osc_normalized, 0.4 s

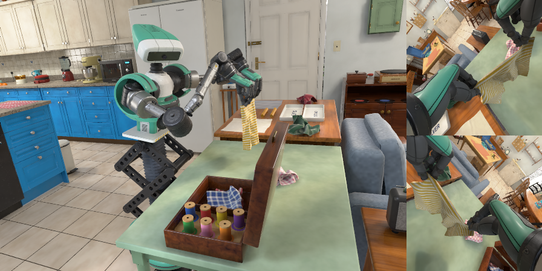R 517 -51 283, 0 -1 -100, 96 27 0, 0, tips 15 40 126, 25 47 125, 6 48 126, -10 43 56, -22 42 51. L 518 120 281, 0 0 -100, -96 27 0, 0, tips 14 -40 125, 21 -50 126, 4 -49 126, -13 -47 121, -27 -49 109. Base. Camera 812 -1269 564, -37 87 -32, 93 36 -9

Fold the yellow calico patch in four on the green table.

[0.000, 0.000, 0.000, 0.000, 0.000, 0.000, 1.00, 0.000, 0.000, 0.000, 0.000, 0.000, 0.000, 0.000, 0.000, 0.000, 0.000, 0.000, 0.000, 0.000, 0.000, 0.000, 0.000, 0.000, 0.000, 0.000, 0.000, 0.000, 0.99, 0.000, 0.000, 0.000, 0.000, 0.000, 0.000, 0.000, 0.000, 0.000, 0.000, 0.000, 0.000, 0.000, 0.000, 0.000, 0.000, 0.000, 0.000]
